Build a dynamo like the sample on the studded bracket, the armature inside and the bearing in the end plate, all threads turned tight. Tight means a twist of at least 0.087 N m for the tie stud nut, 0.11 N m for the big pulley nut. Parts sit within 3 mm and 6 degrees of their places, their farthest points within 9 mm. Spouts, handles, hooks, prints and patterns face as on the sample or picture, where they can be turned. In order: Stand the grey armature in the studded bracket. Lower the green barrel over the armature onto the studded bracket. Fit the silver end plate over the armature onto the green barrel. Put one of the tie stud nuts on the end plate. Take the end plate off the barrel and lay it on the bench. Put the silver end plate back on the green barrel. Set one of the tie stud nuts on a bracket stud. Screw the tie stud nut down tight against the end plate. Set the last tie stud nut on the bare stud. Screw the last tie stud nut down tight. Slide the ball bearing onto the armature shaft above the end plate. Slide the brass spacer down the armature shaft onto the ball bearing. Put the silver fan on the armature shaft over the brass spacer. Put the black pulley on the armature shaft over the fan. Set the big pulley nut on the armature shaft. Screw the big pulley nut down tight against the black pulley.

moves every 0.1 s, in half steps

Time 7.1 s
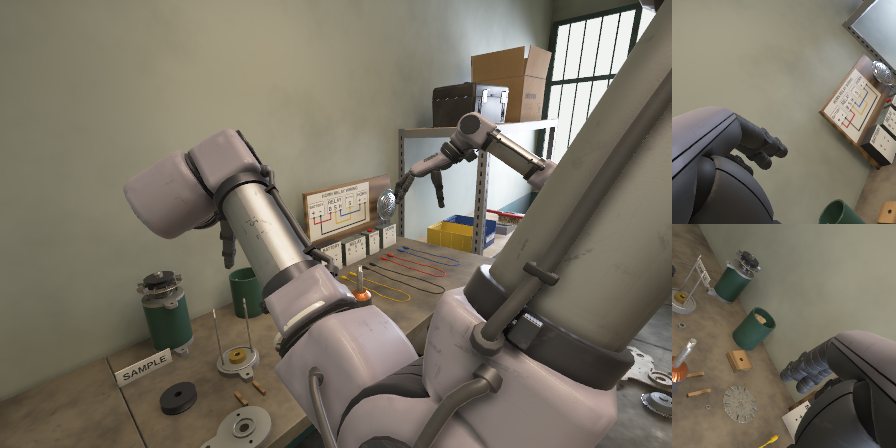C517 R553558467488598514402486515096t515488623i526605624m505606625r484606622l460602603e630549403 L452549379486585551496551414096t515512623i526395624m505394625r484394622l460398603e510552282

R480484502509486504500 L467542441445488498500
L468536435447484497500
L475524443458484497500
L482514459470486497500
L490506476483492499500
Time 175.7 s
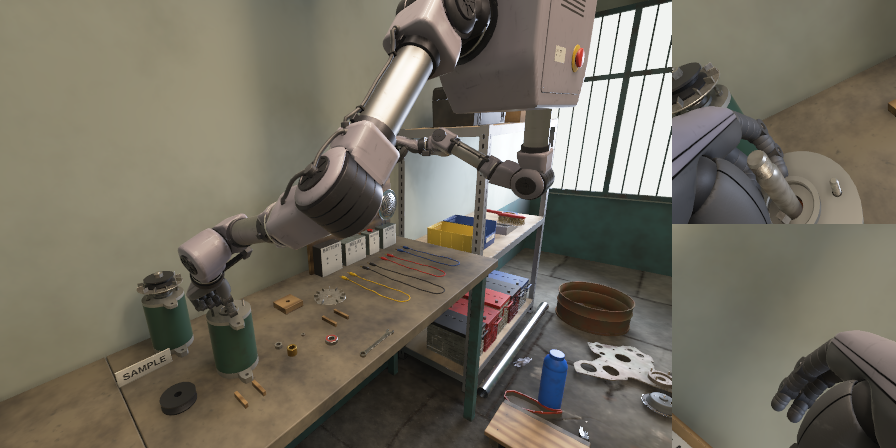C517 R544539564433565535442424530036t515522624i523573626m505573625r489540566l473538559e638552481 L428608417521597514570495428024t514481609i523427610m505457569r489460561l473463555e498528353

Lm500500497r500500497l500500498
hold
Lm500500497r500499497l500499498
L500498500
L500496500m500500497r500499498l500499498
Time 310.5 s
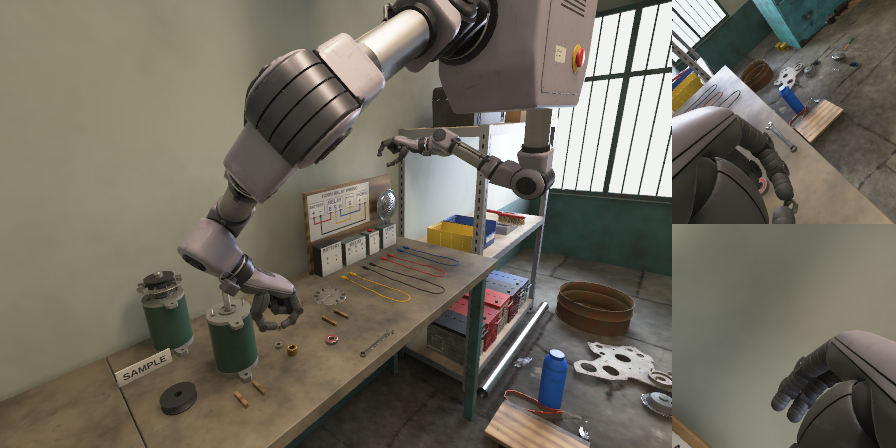C517 R545539564433565536443424530036t515522624i523573626m505573625r489540566l473538559e638552480 L465601387501600500415500447000t515465608i522446610m505455565r488458558l472461552e490503336

B485510476
B479514466
B473518456
B468522447
B464526440
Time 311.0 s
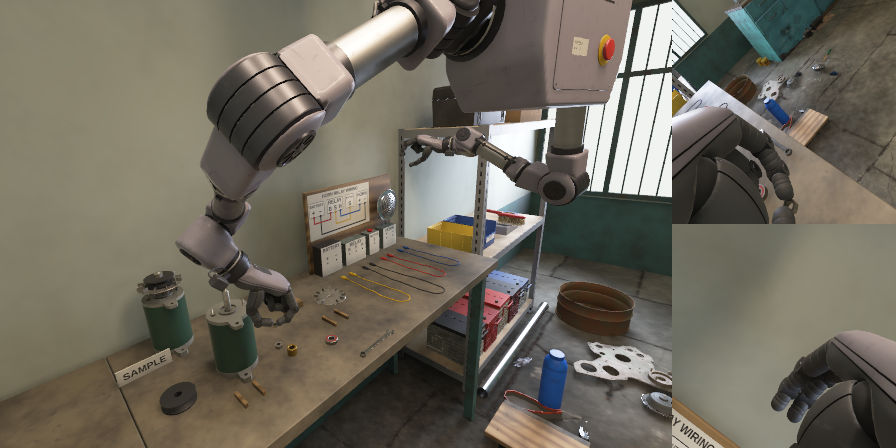C517 R567539554439565545448424538036t515522624i523573626m505573625r489540566l473538559e646552460 L462601390501600499408500460000t515465608i522446610m505455565r488458558l472461552e480503336

B461529434
B456532426
B454534421
B452536417
B451537415
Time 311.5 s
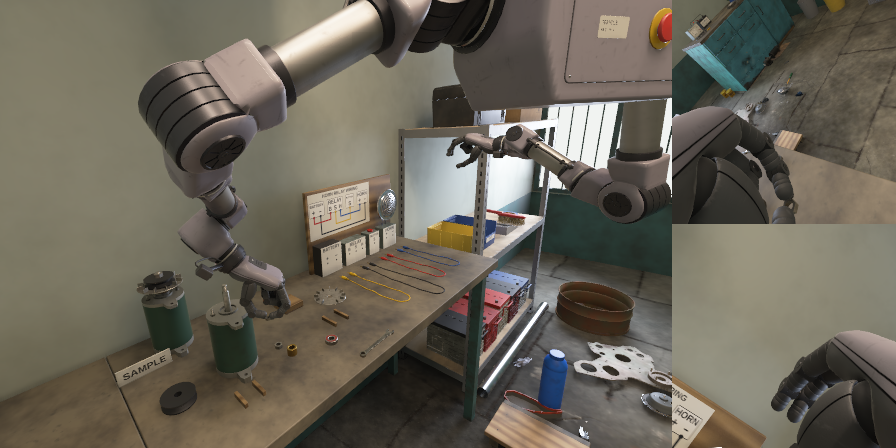C517 R603539526453565560460424551036t515522624i523573626m505573625r489540566l473538559e653552416 L457601398500600499401500487000t515465608i522446610m505455565r488458558l472461552e461503340

B450537415
B450538415
B452536418
B453536419
B454534422
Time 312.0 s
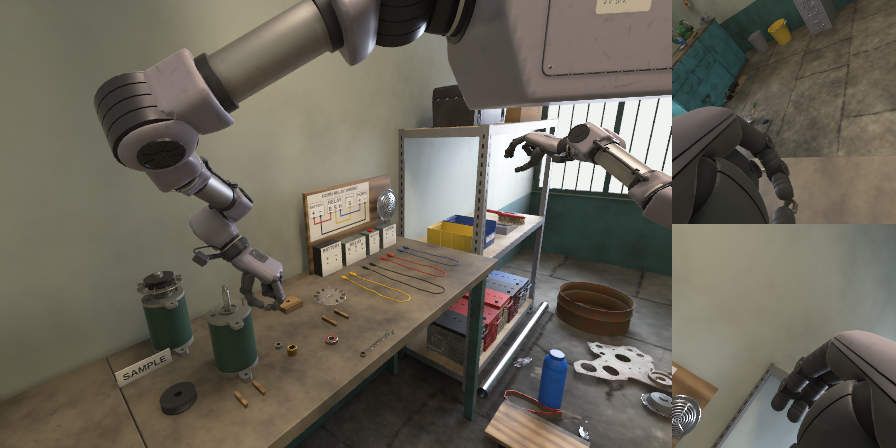C517 R631539487473565571477424561036t515522624i523573626m505573625r489540566l473538559e647552367 L455601407500600499401500516000t515465608i522446610m505455565r488458558l472461552e441503351

B457531427
B461528435
B466524442
B471521451
B476517459
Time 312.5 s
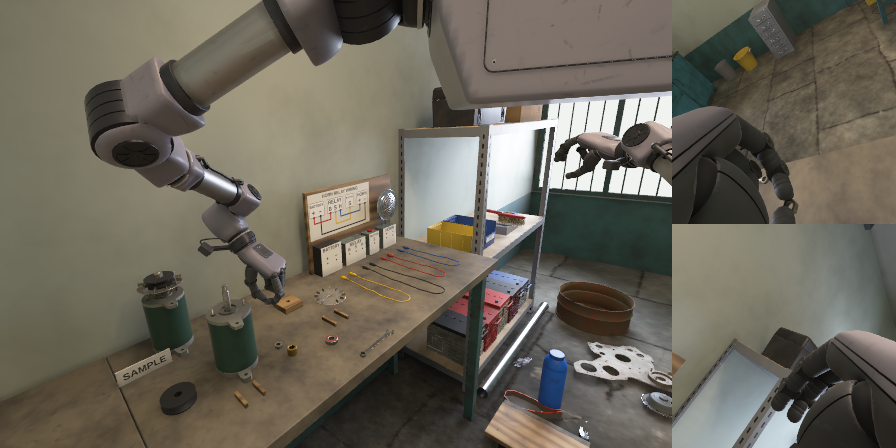C517 R644539454489565575490424564036t515522624i523573626m505573625r489540566l473538559e633552331 L455601413500600499407500537000t515465608i522446610m505455565r488458558l472461552e429503362

B481513468
B487508479
B493504489
hold
hold
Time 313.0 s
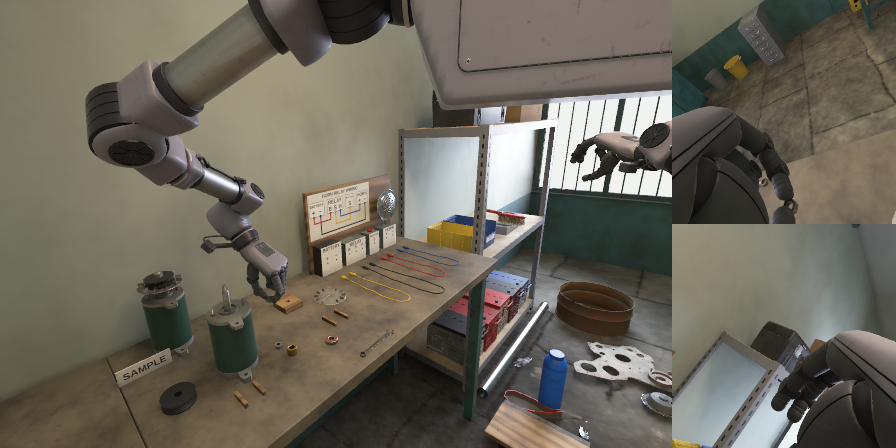C517 R646539445493565576494424565036t515522624i523573626m505573625r489540566l473538559e627552321 L455601415500600499409500542000t515465608i522446610m505455565r488458558l472461552e426503367

L500500500
hold
hold
L498500501
L493500504500506500500
L484500512500512500500
